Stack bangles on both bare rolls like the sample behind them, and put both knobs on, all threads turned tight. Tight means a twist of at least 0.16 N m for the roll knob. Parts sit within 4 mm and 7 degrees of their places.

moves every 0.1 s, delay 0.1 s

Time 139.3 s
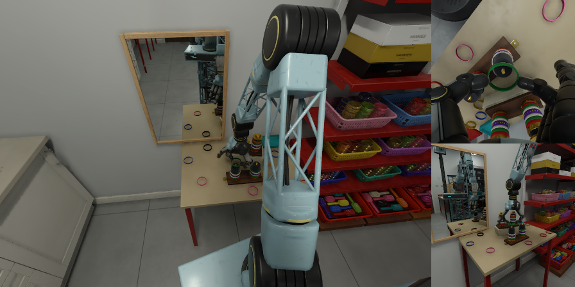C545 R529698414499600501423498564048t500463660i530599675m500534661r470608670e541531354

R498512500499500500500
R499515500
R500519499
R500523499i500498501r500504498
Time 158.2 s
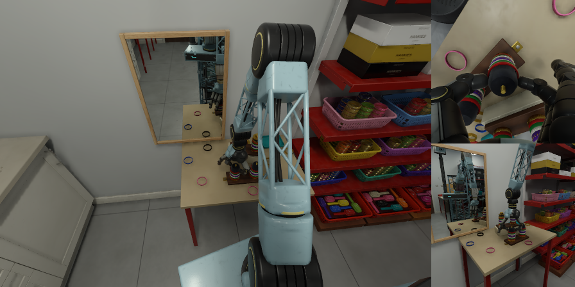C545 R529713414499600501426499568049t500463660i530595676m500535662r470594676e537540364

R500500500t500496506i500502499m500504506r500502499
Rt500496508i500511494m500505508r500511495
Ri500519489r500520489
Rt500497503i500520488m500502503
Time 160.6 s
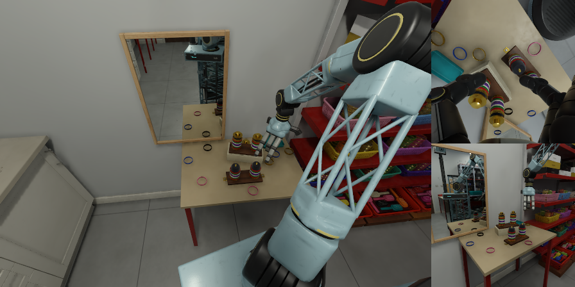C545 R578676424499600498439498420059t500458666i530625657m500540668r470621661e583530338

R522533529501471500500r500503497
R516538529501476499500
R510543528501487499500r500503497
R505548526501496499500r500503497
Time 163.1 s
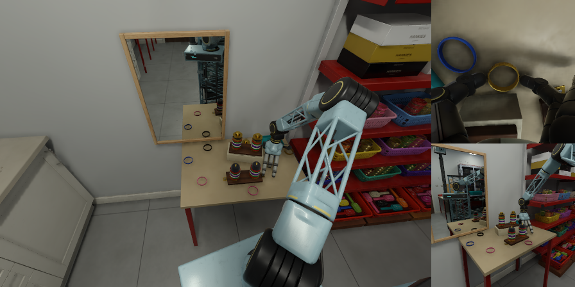C545 R588734447500600499474499403059t500458666i530625657m500540668r470624657e599579373

Rt500501500m500499499
Rt500504494m500496493
Rt500508492m500492492
Rt500509494m500497496
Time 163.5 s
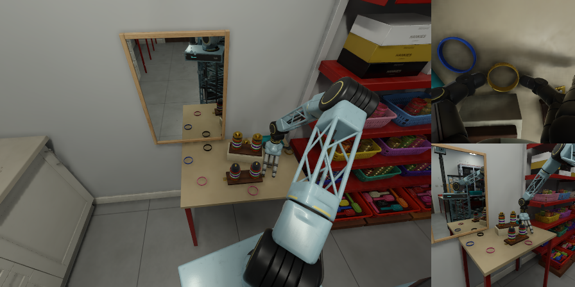C545 R588735446500600499474499403055t500460663i530625657m500538664r470625657e599579373

Rt500503503i500498502m500493502r500498502
Rt500507503i500493506m500483499r500493506
Rt500513500m500472492
R500499500t500515497i500492506r500492506
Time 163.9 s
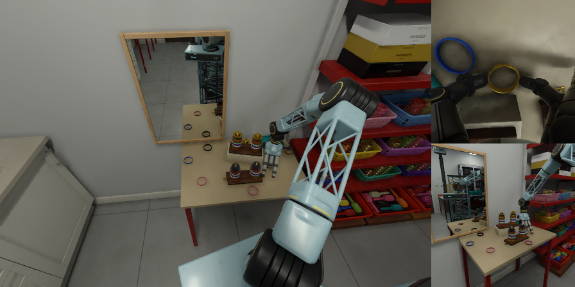C545 R588735446500600499474499403052t500461663i530621660m500537665r470621660e599579373

R500499500t500517493i500492506m500475488r500492506
R500498500i500492506r500492506
R500496500i500492505m500475489r500492505
R500493500i500492505r500492505
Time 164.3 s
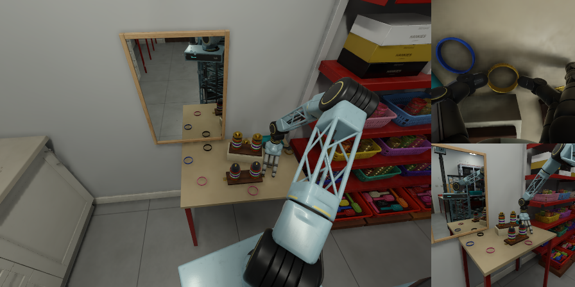C545 R588734446500600499474499403051t500461664i530612667m500536664r470612667e599579373

R500492500i500492505r500492505
R500486500i500492505r500492505
R500479499i500492504r500492505
R500468497
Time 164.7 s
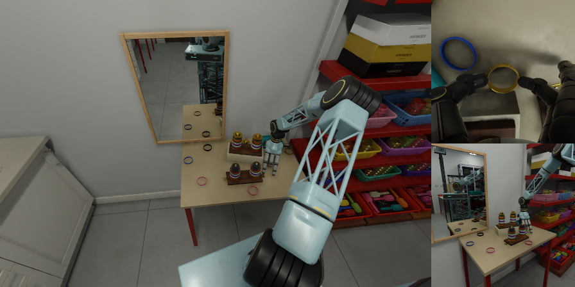C545 R588731446500600499474499403051t500462663i530603672m500536664r470604672e599577372

R501461494
R501455489500501500500i500496502
R500453484499503500500
R495454478499506501500
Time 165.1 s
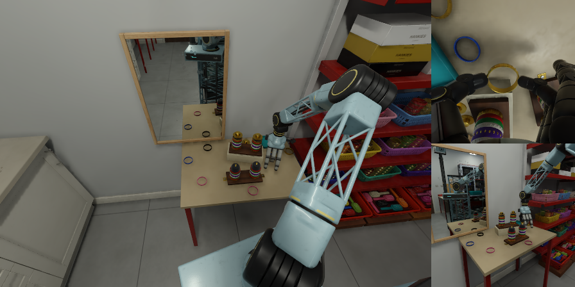C545 R588716444500600499474499404051t500462663i530597675m500536664r470598675e598565365

R490458473499509501500
R482465469500510500500
R473472468499511500500
R464481469499511500500
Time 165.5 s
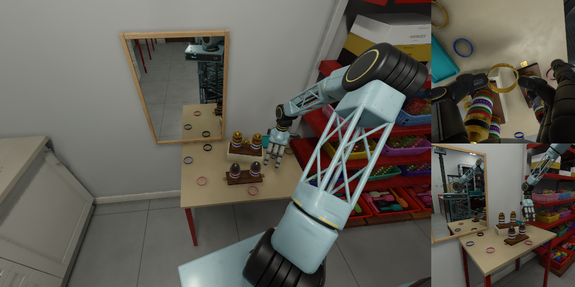C545 R584699433500600500463500407051t500462663i530594677m500536664r470598676e594548353

R459488471499511501500
R458496475499510501500
R460503481499509500500
R468509487499507500500
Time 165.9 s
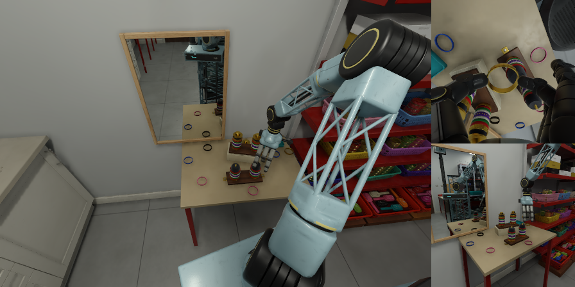C545 R568693421499600500449499414051t500462663i530594677m500536664r470598676e583537348

R478512492499504500500
R489509496
hold
R499501500500500501500
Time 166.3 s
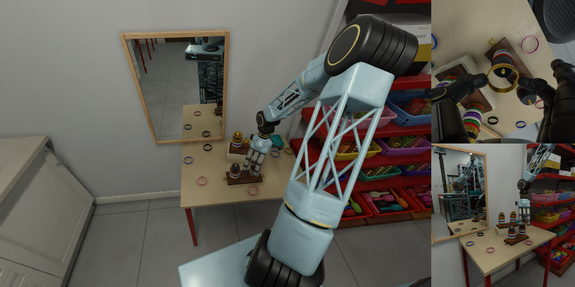C545 R558697417500600499443499418051t500462662i530594677m500536664r470598676e577537351

hold
hold
R501503500
R501507499
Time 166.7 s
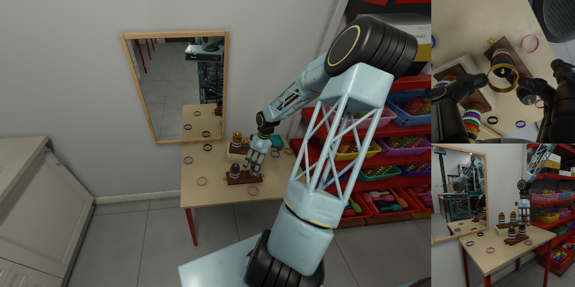C545 R558698417499600499443498418051t500462662i530594677m500536664r470598676e578537352

R501513500
R500517500
R499520500
R500521500t500514495m500477491
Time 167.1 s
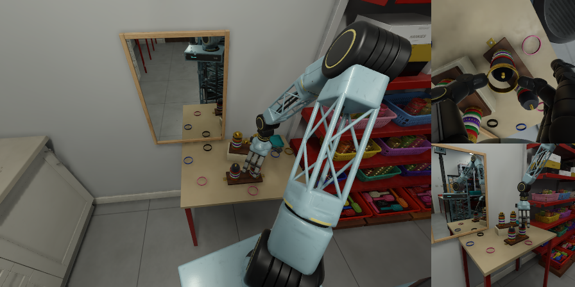C545 R559704417499600499443498418051t500462662i530594677m500536664r470598676e578541356

R500518500t500506498m500489497
R500513500t500500501m500500501
R500507499
Rt500500501m500500502
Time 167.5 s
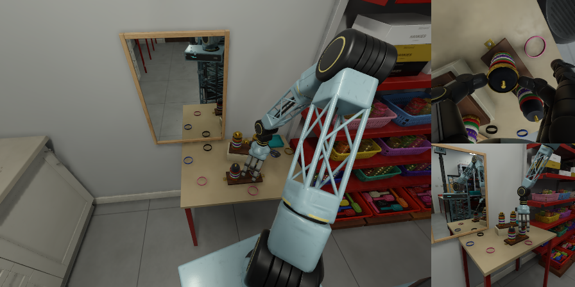C545 R558710417499600499443498418053t500461663i530594677m500537665r470598676e578544359

R500500500t500500502m500500502
Rt500498504m500501504
Rt500495508i500506497m500503508r500505497
Ri500517491m500505509r500514491
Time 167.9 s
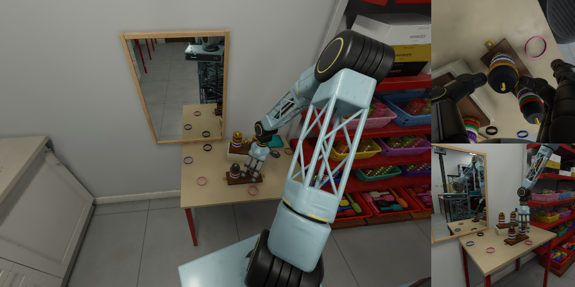C545 R558711417499600499443498418057t500459666i530594677m500539668r470598676e578545360

Ri500517491m500504504r500516490
R500499500i500516490r500516489
R500491500500502500500i500512491m500500499r500514490
R500480500500505500500t500502497i500513489m500500499r500511491
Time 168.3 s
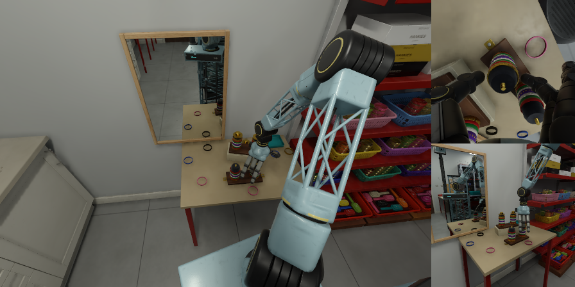C545 R558711417499600499443498418067t500453673i530612667m500544675r470614666e578545360

R504467503500512500500t500504493m500496494
R508458507500521500500t500504499i500504496m500495500r500502498
R516456514500528500500t500500499i500502498m500500499r500501499
R524460521500531500500t500501498m500500499
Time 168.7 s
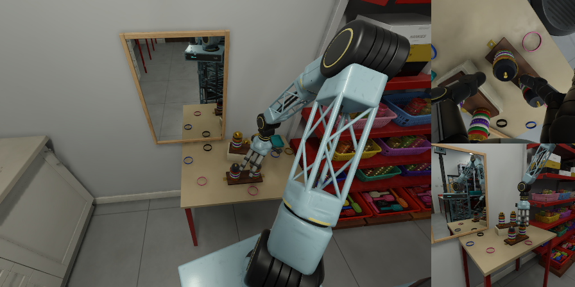C545 R560699418499600499430499429060t500457669i530624658m500540671r470624657e576537352

R531468527499532500500t500506499i500498502m500491497r500497502
R535475532499532500500t500498500i500500501m500501499r500500501
R538482534499531500500t500500499i500501500m500500499r500501499
R539487535500531500500t500504498i500497503m500495498r500498502
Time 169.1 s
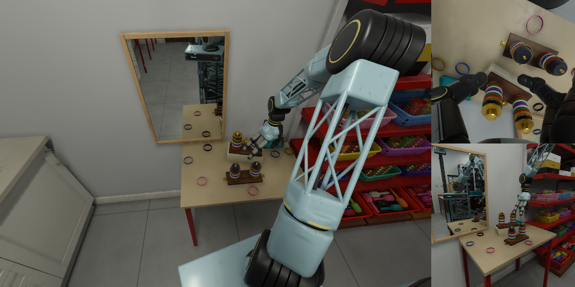C545 R572684429498600500406498467053t500460669i530623658m500536670r470622659e575534348

R540493535500531499500t500499498i500500499m500501498r500502499
R540497535500531499500t500498500m500503500
R541501536500531499500t500497499i500504496m500505499
R541504536500531499500
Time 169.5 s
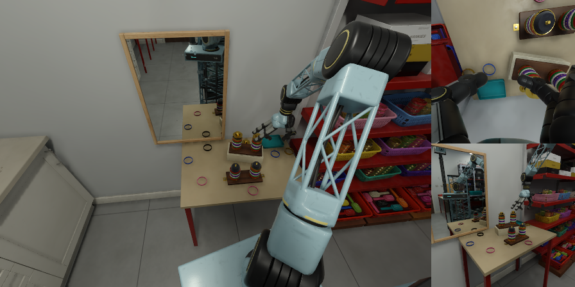C545 R590680445498600500402498517057t500459667i530620661m500539669r470625657e578542357

R540508535501531499500i500505496
R539512535501531499500i500505496
R538518533501531499500
R537523532500530499500i500501499
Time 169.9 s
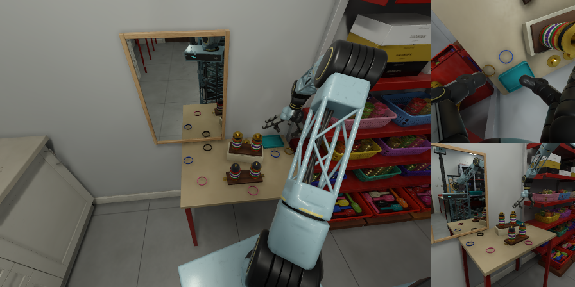C545 R607684460498600500419498559059t500458666i530624658m500540668r470625657e581556368

R534529530500530499500i500501499
R531534527501531499500
R526541523501531499500
R522546519501531499500
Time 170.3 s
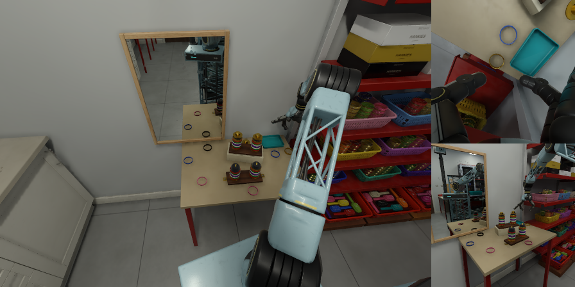C545 R620696472499600500453499588059t500458666i530623658m500540668r470625657e583575379

R516549514501530499500
R510548509501528499500
R505542504501521499500
R502534502501512499500
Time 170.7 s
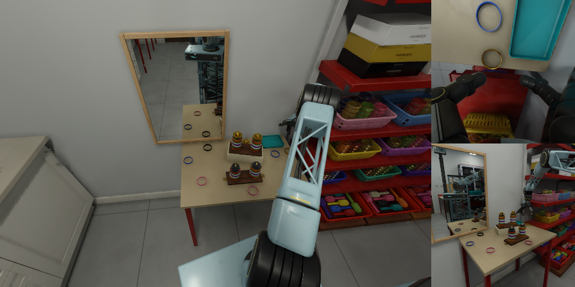C545 R626713477499600500489499599059t500458666i530623658m500540668r470625657e584589385

R501522500
R500509500501501499500
hold
hold
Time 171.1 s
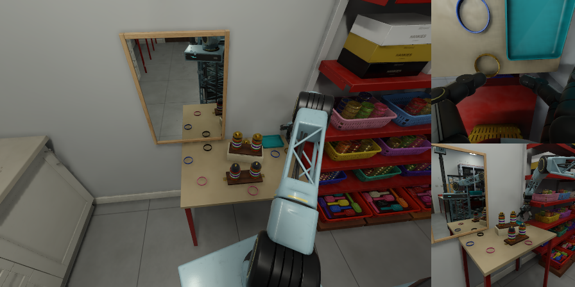C545 R627723478500600501500499600059t500458666i530623658m500540668r470625657e584596388

R501507499507500500500
R501514498513500500500
R501518496515500500500r500500499
R500517497512500500500
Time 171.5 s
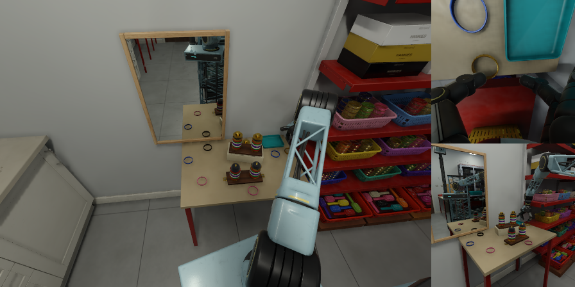C545 R627726478500600510500490600059t500458666i530623658m500540668r470625657e586592386

R499515498507501500500r500499500
R499511498r500498501
R499506494r500499501
R500503487r500500501
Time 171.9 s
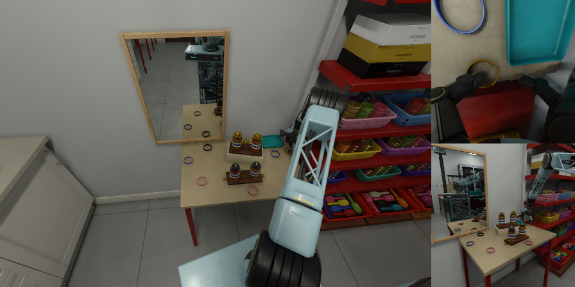C545 R627732477500598521500479598059t500458666i530623658m500540668r470623657e590590383

R500500484r500500501
R499500483t500499501r500501500
R499500483
R499500483
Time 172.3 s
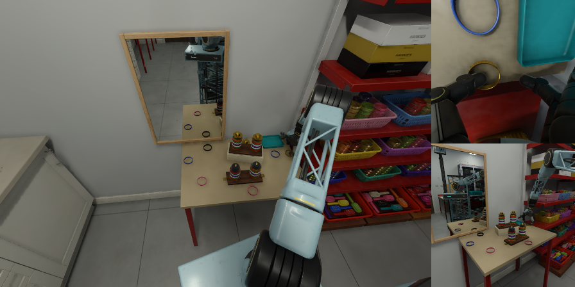C545 R627732471500598521500479598058t500459666i530623658m500540668r470625657e591585380

R499500484
R499500484
R499500483
R500500483
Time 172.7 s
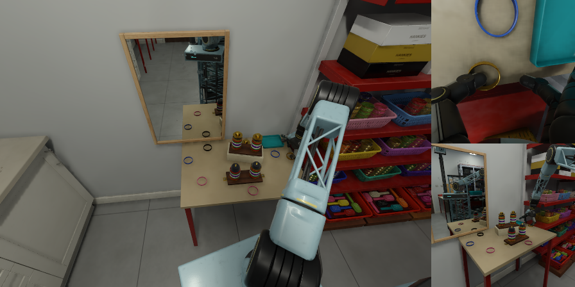C545 R627732464500598521500479598058t500459666i530623658m500540668r470625657e592581378

R499500484t500498500
R499500484
R499500484
R500500483
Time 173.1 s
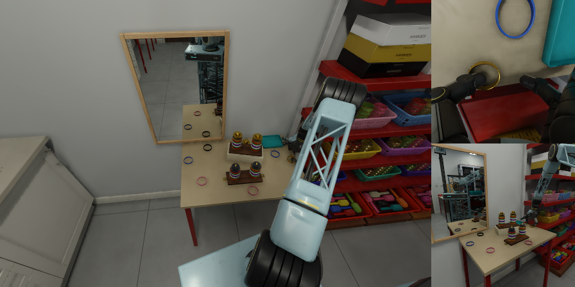C545 R626732458500598521500479598059t500458666i530623658m500540668r470625657e593578376

R500500483
R499500485
R499497493
R500493500t500499501
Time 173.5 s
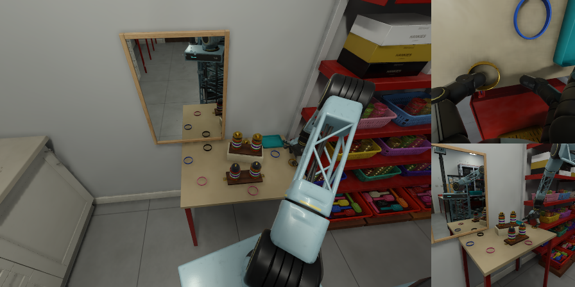C545 R626732451500598521500479598060t500457666i530623658m500540668r470625657e595574373

R500486503496500500500t500500501
R500480503491500500500t500501500
R499479503487500500500
R500482502485500500500
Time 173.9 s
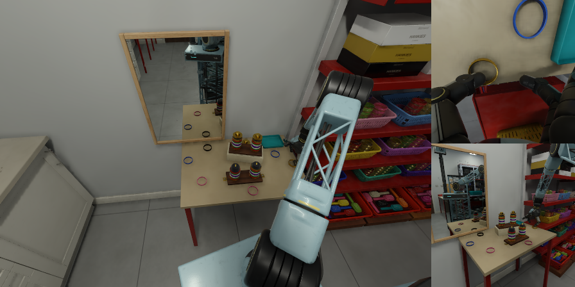C545 R626727451500599516500484599060t500457667i530623658m500540668r470625657e591572374

R500489501489500500500
hold
hold
hold
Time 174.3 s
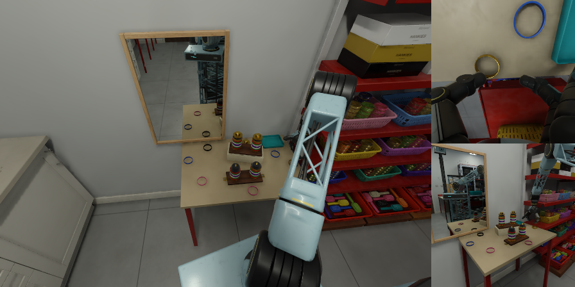C545 R626722451500600502500498600059t500458666i530623658m500540668r470625657e585574378

R500503491
R501507481
R501508476
R500506480
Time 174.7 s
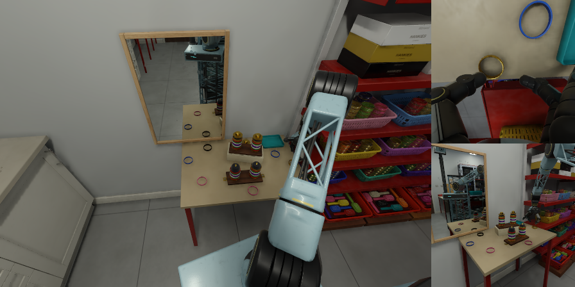C545 R626724448500600502500498600059t500458666i530623658m500540668r470625657e586573377

R500503488
hold
hold
hold
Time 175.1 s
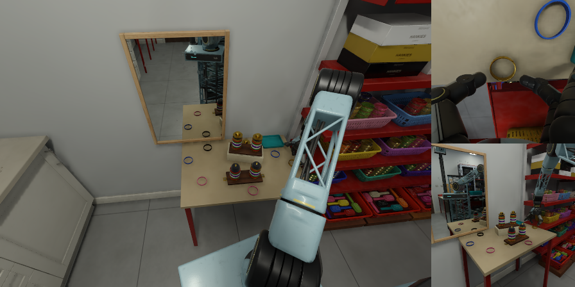C545 R626725442500600502500498600059t500458666i530623658m500540668r470625657e587571375

R499508500
R499516500
R499521500
R500519500
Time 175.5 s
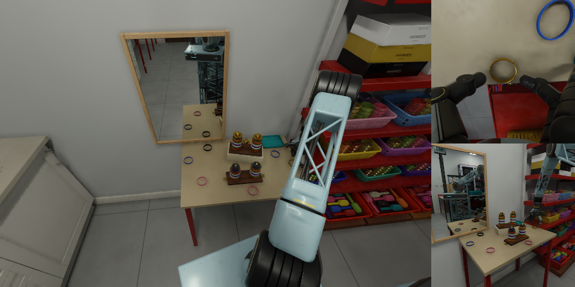C545 R626730442500600501500499600059t500458666i530623658m500540668r470625657e588575377

R500514500
R500509500
hold
hold
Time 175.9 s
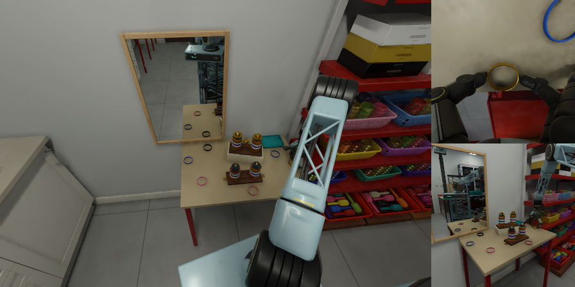C545 R626734443500600501500499600059t500458666i530623658m500540668r470625657e588577378

hold
Rt500503495m500496495
Rt500507492m500492492
Rt500508494m500497498
Rt500506502i500499500m500491501r500498502
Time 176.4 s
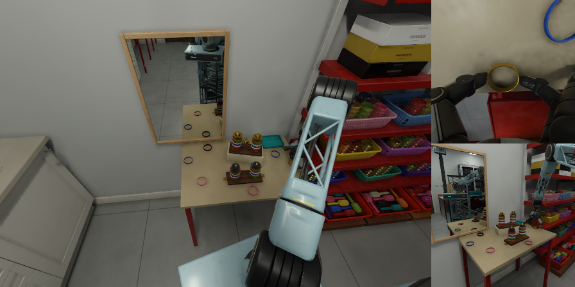C545 R626735442500600501500499600056t500460661i530623658m500539663r470625657e588578378

Rt500510502i500496503m500480498r500494505
R500500500t500514500i500493506m500470491r500491508
R500500500t500516497i500493505r500492507
R500499500t500517494i500495504m500473489r500492506
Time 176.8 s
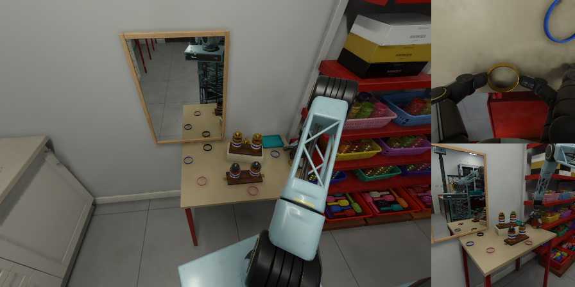C545 R626735443500600502500498600054t500460665i530615665m500537666r470619662e588578378

R500498500t500517493i500495503m500474489r500492506
R500497499i500494504r500494504
R500494500
R500493500i500494504
